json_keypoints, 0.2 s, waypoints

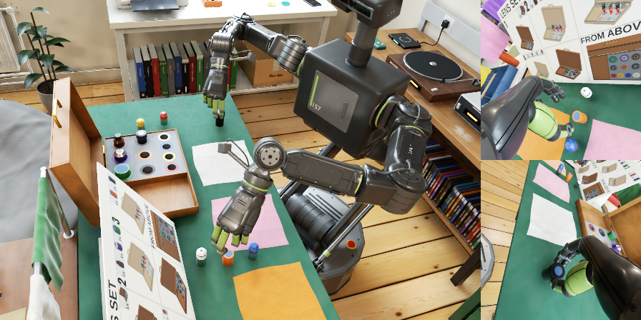R 302 -286 837, -1 1 -100, 75 66 0, 26, tips 15 25 124, 24 66 125, 6 66 126, -10 40 60, -21 40 55. L 627 154 889, 0 -1 -100, -96 -28 0, 50, tips 15 -14 124, 24 -79 126, 6 -79 125, -10 -40 66, -21 -39 59. Base. Camera 991 526 1635, -51 -51 -69, -76 65 8
{"right": {"points": [303.3, -287.3, 957.1, 284.8, -301.4, 837.2, 319.4, -270.8, 837.1], "thumb": [15.4, 24.9, 124.5], "index": [23.9, 66.1, 125.4], "middle": [6.5, 66.1, 125.6], "ring": [-9.8, 39.9, 60.4], "little": [-21.1, 40.1, 54.8]}, "left": {"points": [626.5, 154.4, 1009.1, 593.4, 143.9, 889.0, 660.4, 163.4, 889.2], "thumb": [15.0, -14.1, 124.3], "index": [23.9, -78.9, 125.6], "middle": [6.1, -79.1, 125.4], "ring": [-9.9, -40.1, 66.2], "little": [-21.2, -39.2, 59.2]}, "base": [0.0, 0.0, 0.000]}

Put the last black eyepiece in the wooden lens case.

{"right": {"points": [303.2, -287.3, 987.1, 290.3, -296.5, 867.2, 313.9, -275.7, 867.1], "thumb": [16.4, 37.0, 121.5], "index": [23.4, 61.1, 124.1], "middle": [6.3, 60.0, 123.6], "ring": [-9.8, 40.5, 57.8], "little": [-21.2, 41.1, 52.0]}, "left": {"points": [626.7, 155.0, 1008.8, 594.3, 144.6, 888.8, 660.1, 163.8, 888.9], "thumb": [15.2, -14.2, 123.9], "index": [23.9, -78.2, 125.5], "middle": [5.9, -79.2, 125.4], "ring": [-10.0, -40.2, 65.8], "little": [-20.6, -39.3, 59.9]}}
